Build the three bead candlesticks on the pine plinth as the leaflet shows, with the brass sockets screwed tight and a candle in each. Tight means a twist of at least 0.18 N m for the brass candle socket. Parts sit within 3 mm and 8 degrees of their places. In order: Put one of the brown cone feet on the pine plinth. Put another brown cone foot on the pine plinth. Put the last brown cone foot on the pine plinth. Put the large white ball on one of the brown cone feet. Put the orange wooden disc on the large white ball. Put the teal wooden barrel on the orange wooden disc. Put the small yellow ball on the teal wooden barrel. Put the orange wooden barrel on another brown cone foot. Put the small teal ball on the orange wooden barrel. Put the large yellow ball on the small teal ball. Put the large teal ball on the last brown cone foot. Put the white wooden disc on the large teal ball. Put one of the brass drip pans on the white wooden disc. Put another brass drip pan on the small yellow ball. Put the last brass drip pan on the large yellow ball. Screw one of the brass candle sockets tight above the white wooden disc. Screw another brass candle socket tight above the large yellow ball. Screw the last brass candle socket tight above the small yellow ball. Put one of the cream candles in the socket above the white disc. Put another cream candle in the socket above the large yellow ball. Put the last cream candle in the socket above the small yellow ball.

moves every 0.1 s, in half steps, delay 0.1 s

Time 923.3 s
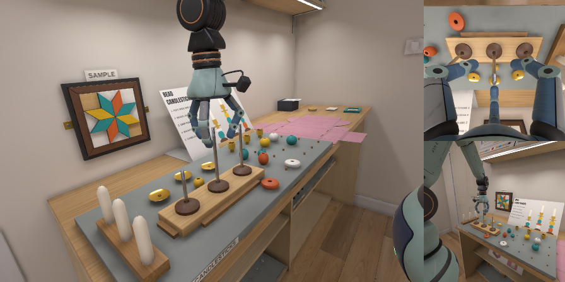C518 R497530363499600500404500472064t500460642i535520642m465520642e555410332

R498464500
R500492500
hold
hold
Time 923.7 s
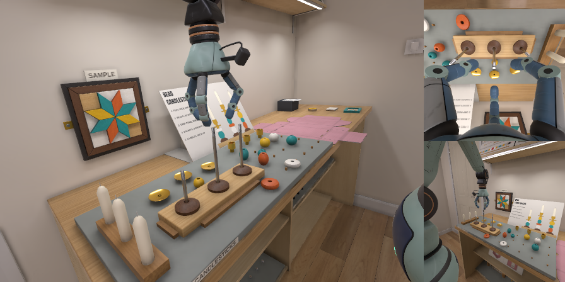C518 R497521363500600500404500472064t500460642i535520642m465520642e559407330

Rt500498500i501501500m499500500
Rt500490504i508505504m492504504
Rt500476506i520511506m481511506
Rt500469505i530517505m470518505
Rt500469501i528516501m472517501
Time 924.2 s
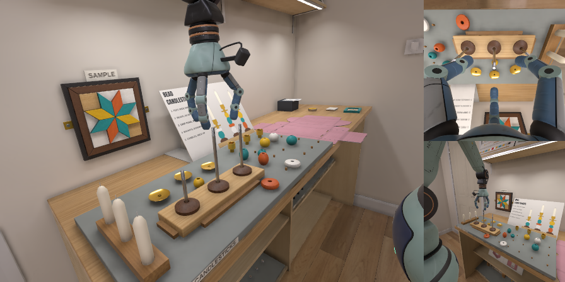C518 R497521363500600500404500472093t500444648i547527647m453527647e559407330

Rt500479498i519511498m481511498
Rt500490498
Rt500496499
Rt500499500
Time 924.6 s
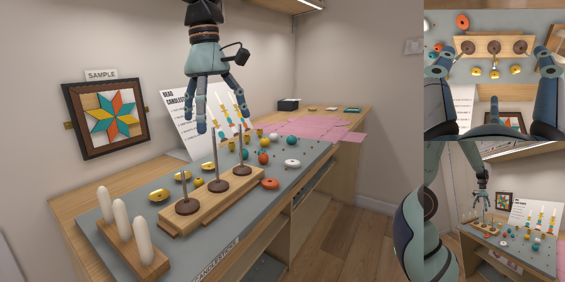C518 R497521363500600500404500472142t500419647i571541647m430541647e559408330

hold
R500492502t500510500i492495500m509495500
R504474507t500512500i490494500m511494500
R514466520t500511500i490494500m510494500
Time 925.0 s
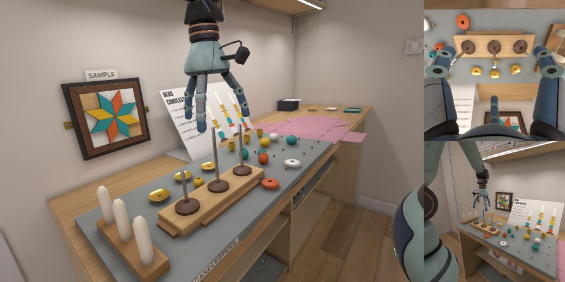C518 R498520364500600500404500472138t500423647i567538647m434538647e560407330

R529478543500498500500t500508499i491495499m510494499
R541494561500496500500t500506500i491495500m510494500
R545508568500496500500t500505500i490495500m510494500
R547516568500494500500t500506500i490494500m511494500
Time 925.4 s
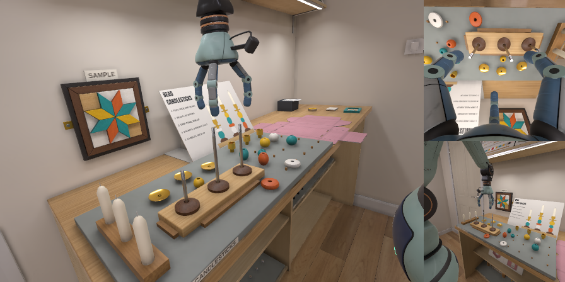C518 R504516374499600500405499470111t500434647i555532647m447531646e563406330

R544518566500494500500t500507500i490494500m511494500
R544520566502494498500t500508500i490494500m511494500
R544522566502494498500t500509500i490494500m511494500
R544522565502494500500t500509500i490494500m510494500
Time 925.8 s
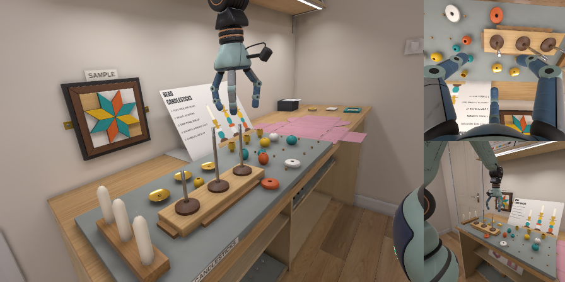C518 R514520389500600499406500465087t500442647i543525647m459524647e563408336

R544524565502494500500t500509500i490494500m510494500
R544524565502494500500t500508500i491495500m504497500
R544524565500494500500t500511500i495497500m504497500
R544526566500494500500t500512500i496498500
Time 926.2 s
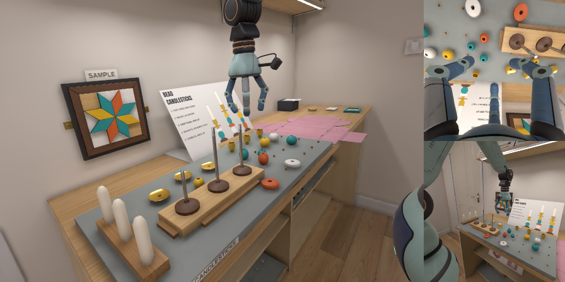C518 R524525403500600500408500461065t500453647i532518647m468518647e563411344

R544526566502494500500t500508500i499499500m501500500
R544524565502494500500t500503499i493496498m506497499
R544526565502494500500t500503500i499500500m501500500
R544526565502494500500t500504499i497498499m503498499
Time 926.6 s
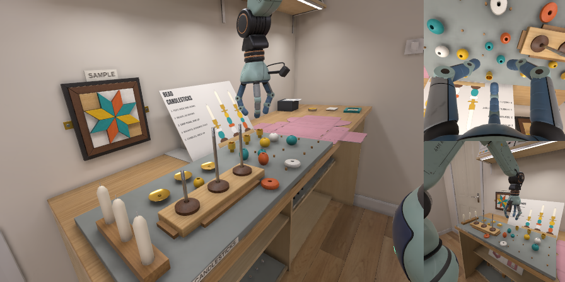C518 R533531418500600499410499457052t500463646i528516646m472516646e564416354

R544528565502494500500t500502500i502501500m498501500
R544528566502494500500t500502500i502501500
R544528565502494500500m498501501
R541530563502494500500
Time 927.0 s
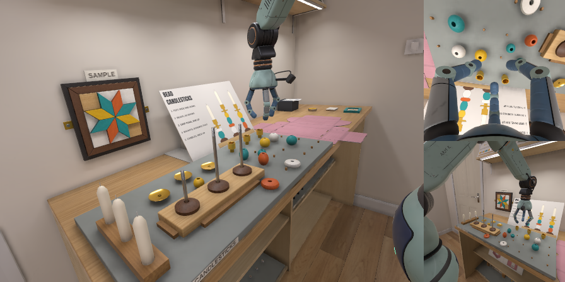C518 R543537432500600500412500452051t500466646i529516646m471517646e566423365

R541532563500494500500
R541534561500494500500
R541538561502496500500
R538542554502498500500
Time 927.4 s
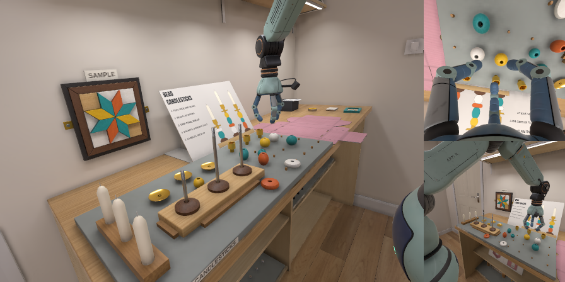C518 R552544446500600499414499448052t500466646i529517646m470517647e569432375

R529542541502498500500
R518536527
R506520511
hold
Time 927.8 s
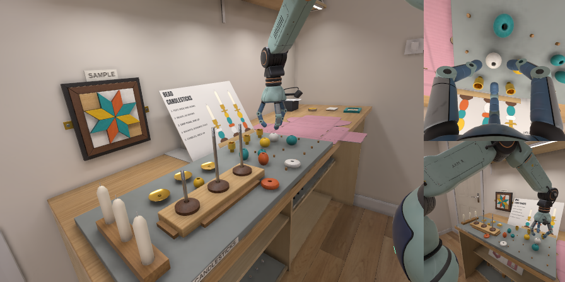C518 R557553454500600499415500447052t500466646i529517646m470517647e571441383

R500498500
hold
R500506500
R500520498
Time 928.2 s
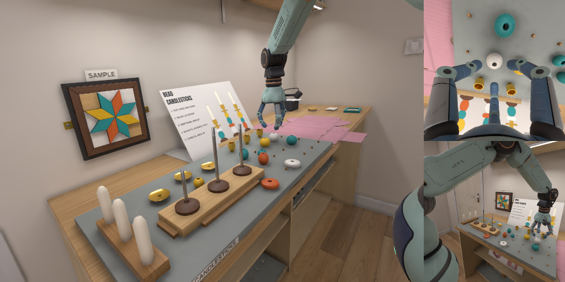C518 R557553454500600500415500448052t500466646i529517646m470517647e571441383

R500532498
R500542500
R500544500t500509500i492496500m509495500
R500536500t500502500i498499500m504498499
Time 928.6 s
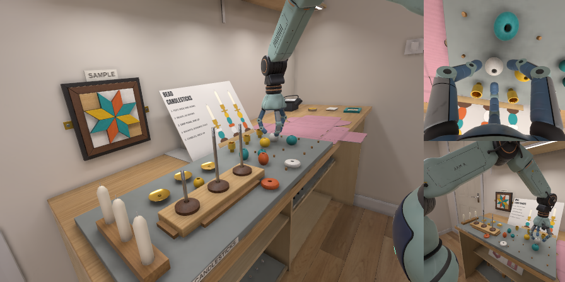C518 R557560454500600500415500448052t500467646i529517646m471517647e571445385

R500526500t500502500m502499499
R500512500t500505500i496498500m505497500
R500504500t500505500i496498500m504498500
Rt500505500
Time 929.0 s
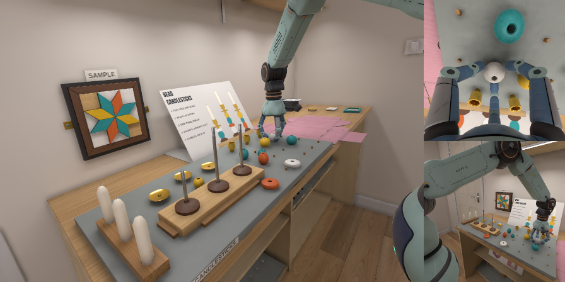C518 R557565454500600500415500448040t500473647i525515646m476514647e570448387

Rt500501500i500500501m501500500
Rt500504498i496498498m505497498
Rt500506498i493496497m508495497
hold
R500496500
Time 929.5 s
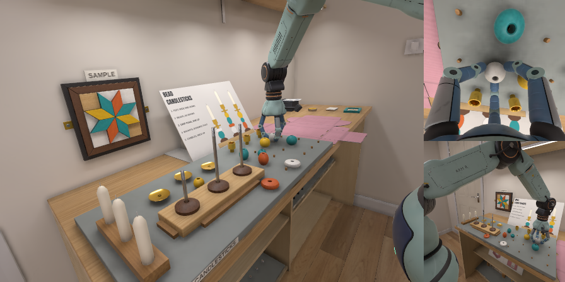C518 R557565454500600500415500448036t500475646i523514646m478513646e570448387

R500486500
R500474500
R500464500
R500466500
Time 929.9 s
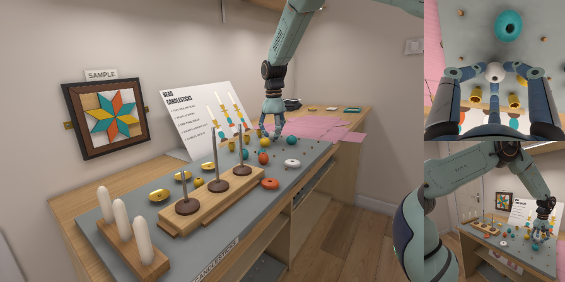C518 R557562454500600500415500448035t500475647i523514646m478513646e570446386

R500482500
R500496500
hold
hold
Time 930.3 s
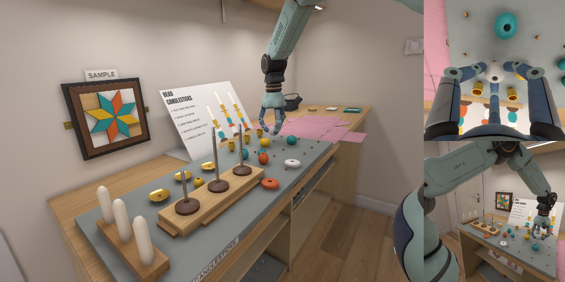C518 R557557454500600500415500448035t500475647i523514646m478513646e571444385

R500472498
R494444491500502500500
R477434466500504500500
R457440437500504500500
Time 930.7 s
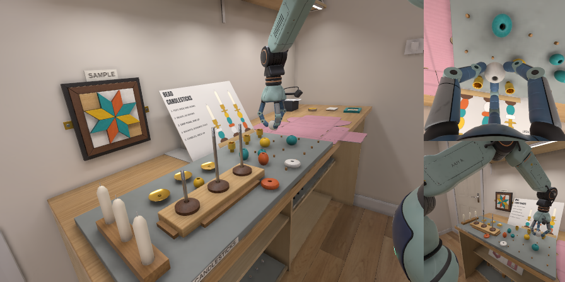C518 R556549452500600500414500448035t500475647i523513646m478513646e571440382

R445450421500506500500
R442458414498508500500
R443464412498508498500
R444468414498508498500
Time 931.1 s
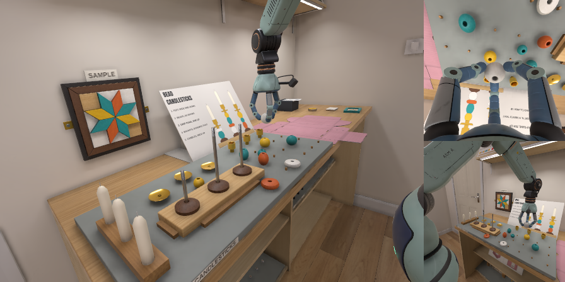C518 R544539435500600501412500453035t500475647i523513646m478513646e567426369

R439468410498508500500
R441468412498508500500
R441468412498508500500
R441468412498508500500
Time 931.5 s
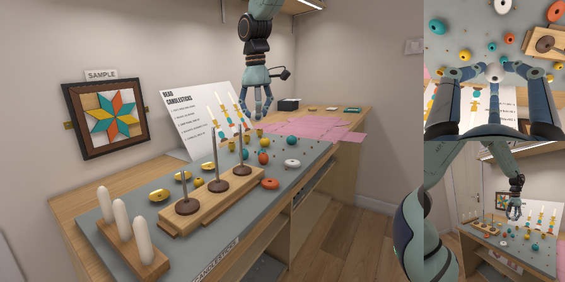C518 R532532415500600501409501458035t500475647i523513646m478513646e564417356

R441468412498508500500
R439468412498508500500
R439468410498508500500
R439468410498508500500
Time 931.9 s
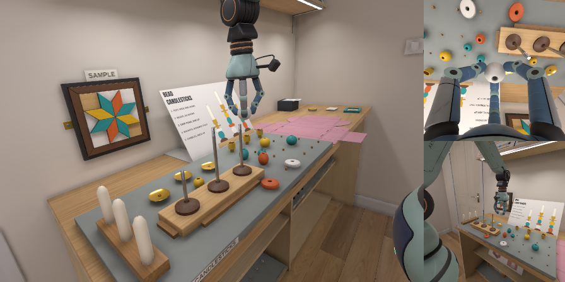C518 R519525396500600501407500464035t500475647i523513646m478513646e563411343

R441468412498508500500
R442470414498506500500
R442470414498506500500
R442476418498506500500
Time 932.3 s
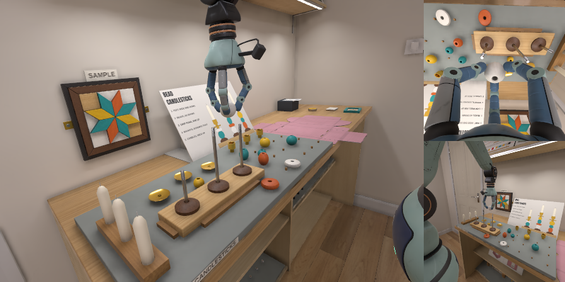C518 R506518376500600501405501469035t500475647i523513646m478513646e563407333

R454492436
R472508461
R486510480
hold
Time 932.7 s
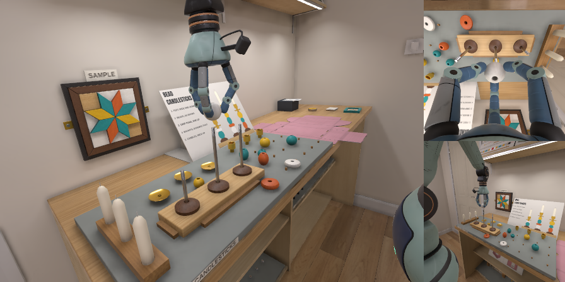C518 R498517364500600500404501471035t500475647i523513646m478513646e561406329

hold
hold
R500510502
R500520502
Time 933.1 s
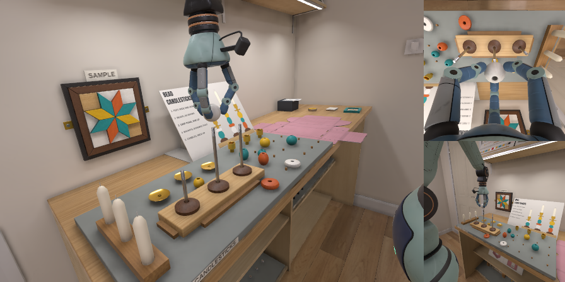C518 R498517363500600500404500471035t500475647i523513646m478513646e561406329

R500524502
R498524502
R500530500
R500540500
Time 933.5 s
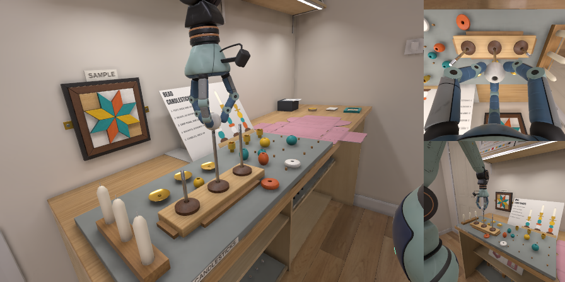C518 R498523364500600500404500471035t500475647i523513646m478513646e559408330

R500552500
R500562500
R500566500
R500566500t500504498i495497498m505497498
